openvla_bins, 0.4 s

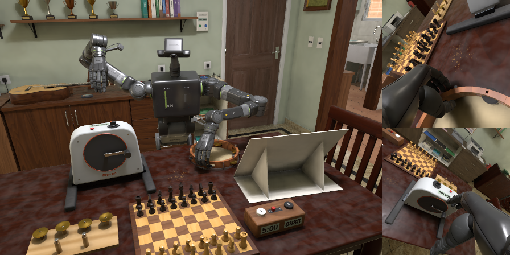R -409 -192 1251, 2 92 39, 15 38 -91, 96, tips 15 -12 123, 21 106 124, 4 106 125, -13 107 122, -28 104 102. L 51 162 1297, 2 92 38, 48 -34 81, 28, tips 15 -25 124, 22 -67 125, 3 -68 125, -13 -68 122, -27 -68 109. Base. Camera 1450, -2 -92 -38

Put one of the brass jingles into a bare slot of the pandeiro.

128 128 128 128 128 128 255 128 128 128 128 128 128 128 128 128 128 128 128 128 128 128 128 119 124 128 128 128 87 128 130 128 127 126 128 129 126 128 128 126 128 128 125 128 128 128 128
